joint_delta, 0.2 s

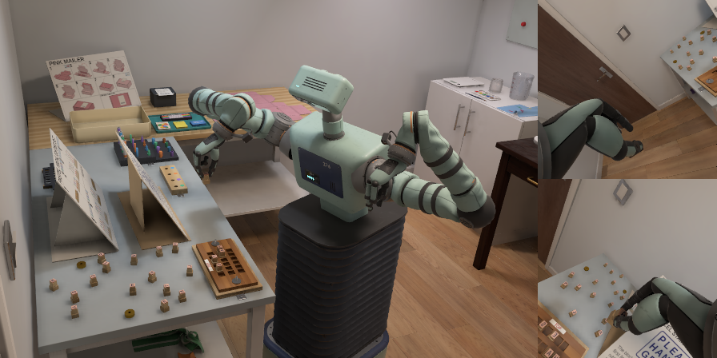R joints 124 49 -69 98 127 -133 140, 548 -64 302, 0 0 -100, 94 -35 0, 3, tips 13 29 105, 13 51 106, 5 37 56. L joints 29 98 42 111 -131 134 163, 400 403 361, 1 0 -100, -100 0 -1, 10, tips 13 -23 105, 13 -56 106, 6 -36 62. Torso joints 141. Base. Camera 1371 1045 970, -62 -65 -44, -74 67 5

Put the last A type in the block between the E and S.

R500502501502500500500497t501507498i501493498m500500500 L501501500501501500502501t500500500i500500500m500500500 B503526499
